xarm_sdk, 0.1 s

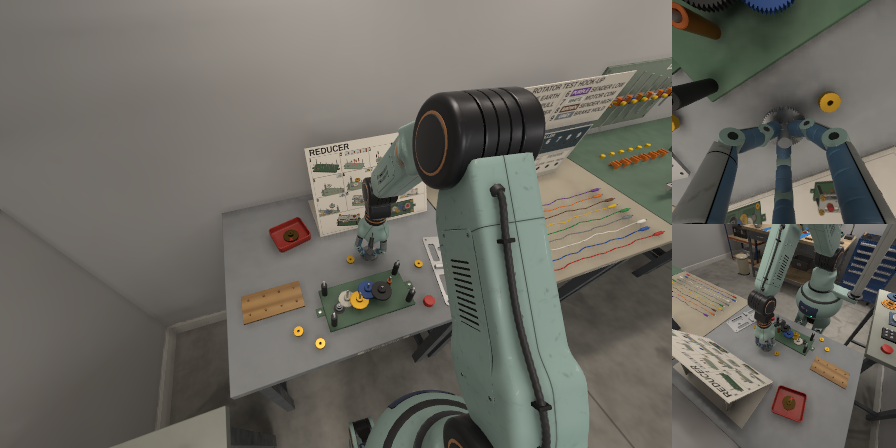R 496 11 39, -1 0 -100, 79 62 -1, 9, tips 0 -12 146, 11 6 146, -12 6 146. Base. Camera 46 197 715, 65 -11 -76, -17 -99 0
arm.set_servo_cartesian([495.5, 10.6, 38.6, -179.7, -0.2, 128.2])
arm.set_gripper_position(57)
arm.move_thumb(0.0, -11.9, 145.9)
arm.move_index(11.4, 6.3, 146.0)
arm.move_middle(-11.7, 6.4, 146.0)
base.move(0.0, 0.0, 0.0)

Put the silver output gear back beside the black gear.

arm.set_servo_cartesian([491.2, 9.3, 45.6, -179.7, -0.2, 125.2])
arm.set_gripper_position(0)
arm.move_thumb(0.0, 3.5, 137.3)
arm.move_index(-7.6, -3.8, 133.9)
arm.move_middle(7.7, -4.7, 132.9)
base.move(-0.2, 0.0, 0.0)
